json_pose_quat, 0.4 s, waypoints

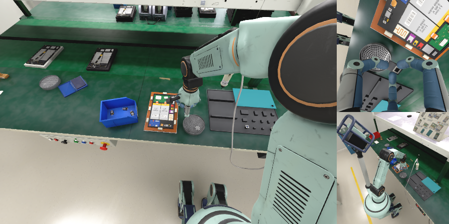R 417 163 85, 0 0 -100, 100 0 0, 21, tips 0 -19 132, 17 9 132, -16 9 132. Base. Head 5 58. Camera 50 216 636, 53 5 -85, 9 -100 0
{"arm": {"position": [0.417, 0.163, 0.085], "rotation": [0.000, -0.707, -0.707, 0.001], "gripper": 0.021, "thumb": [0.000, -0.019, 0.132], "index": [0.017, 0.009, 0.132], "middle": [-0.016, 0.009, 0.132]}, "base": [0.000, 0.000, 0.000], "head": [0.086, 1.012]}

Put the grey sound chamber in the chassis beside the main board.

{"arm": {"position": [0.492, 0.226, 0.051], "rotation": [0.000, -0.707, -0.708, -0.005], "gripper": 0.006, "thumb": [0.000, -0.018, 0.132], "index": [0.012, 0.008, 0.130], "middle": [-0.012, 0.008, 0.130]}}
